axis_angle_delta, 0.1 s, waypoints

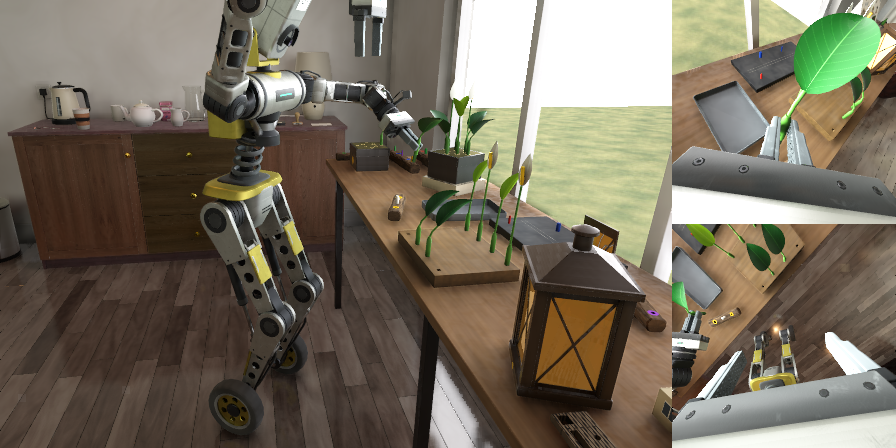R 429 -185 1303, 0 0 -100, 0 -100 0, 110. L 492 121 1031, 75 -27 -60, -33 -94 0, 11. Base. Camera 800 -1300 1315, -35 87 -35, 93 38 1

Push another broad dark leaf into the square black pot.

right position: 0.0 0.0 0.0
left position: -0.8 7.2 -1.0; rotation: -0.14 0.00 -0.99 8.9; gripper: 0.0
base: 0.0 0.0 0.0
